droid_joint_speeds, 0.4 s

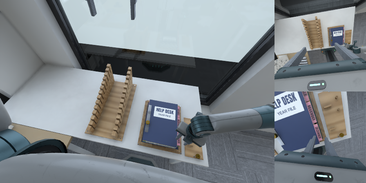R joints 72 43 -124 134 45 -70 -50, 334 -209 101, 0 0 -100, -44 -90 0, 40. L joints 132 35 -104 98 125 -97 61, 538 182 656, 0 0 -100, 0 -100 0, 128. Torso joints 871. Base. Head 12 54. Camera 127 14 818, 57 12 -82, 20 -98 0

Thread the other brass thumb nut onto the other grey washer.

[-0.16, 0.52, 0.00, 0.02, -0.19, 0.14, -1.05, 0.69, 0.00, 0.00, 0.00, 0.00, 0.00, 0.00, 0.00, 0.00, 0.002, 0.000, 0.000, 0.000, 0.00, 0.00]
